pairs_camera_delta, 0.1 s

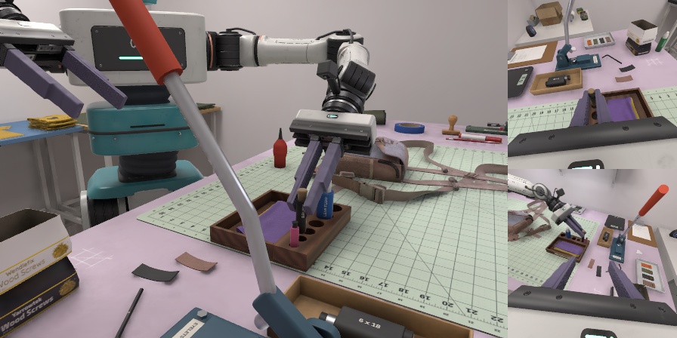R -225 -96 522, 78 62 -8, -32 28 -91, 80. L 71 49 532, -41 79 -46, -85 -16 50, 14. Base. Camera 291, 0 -96 -30

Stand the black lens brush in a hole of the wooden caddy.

R: position x=+0 y=+0 z=+0 | L: position x=+1 y=+2 z=+2 grip=-14
